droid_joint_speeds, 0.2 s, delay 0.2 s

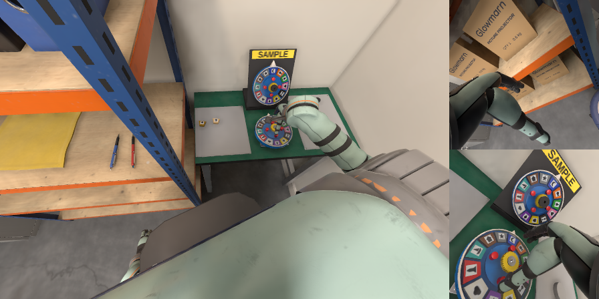R joints -8 45 2 132 49 -106 90, 352 -393 391, 0 0 -100, 83 -56 0, 81, tips 14 -10 104, 19 87 105, 5 85 105. L joints -29 16 -20 88 -19 -20 45, 177 243 81, 0 0 -100, -100 0 0, 81, tips 13 10 103, 18 -89 104, 3 -90 105. Torso joints 270. Base. Camera 100 -30 904, 39 -22 -89, -42 -91 4

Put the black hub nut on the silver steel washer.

[-0.04, 0.08, 0.11, -0.08, 0.05, 0.15, -0.12, 0.03, -0.003, 0.028, 0.005, -0.001, -0.041, 0.005, -0.001, -0.033, 0.000, 0.00, 0.00, 0.00, 0.00, 0.00, 0.00, 0.00, 0.00, 0.000, 0.000, 0.000, 0.000, 0.000, 0.000, 0.000, 0.000, 0.000, 0.000, 0.000, 0.000, 0.00]
